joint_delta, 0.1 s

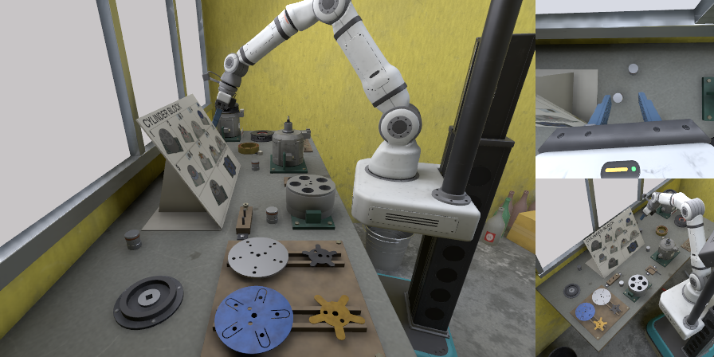R joints 7 30 92 21 39 137, 708 -25 139, 38 18 -91, 39 -92 -2, 48. Torso joints 435. Base. Camera 179 928 369, 29 -87 -40, -95 -31 -1

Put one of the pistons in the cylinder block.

R489579445479452559500
